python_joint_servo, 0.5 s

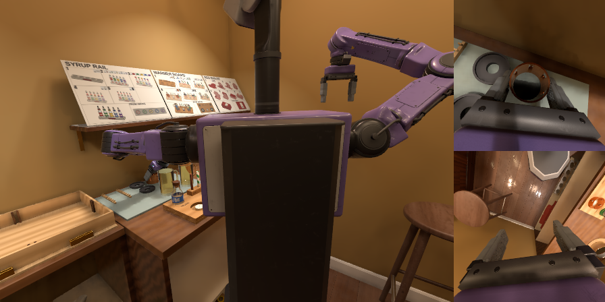R joints 163 59 56 101 14 -153 103, 379 -313 424, 0 0 -100, 0 100 0, 94. L joints 86 70 75 87 -112 -86 -57, 564 579 48, 28 64 -72, 92 -40 0, 71. Torso joints 754. Base. Camera -479 62 428, 97 8 -23, 7 -100 -4
right.servo_j([2.850, 1.036, 0.972, 1.760, 0.236, -2.665, 1.803])
right.gripper.move(0.094)
left.servo_j([1.509, 1.228, 1.308, 1.517, -1.950, -1.498, -0.988])
left.gripper.move(0.071)
torso.move(0.754)
base.move(0.000, 0.000, 0.000)

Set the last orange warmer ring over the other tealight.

right.servo_j([2.855, 1.040, 0.969, 1.763, 0.239, -2.668, 1.805])
left.servo_j([1.586, 1.321, 1.329, 1.660, -1.920, -1.561, -1.053])
left.gripper.move(0.059)
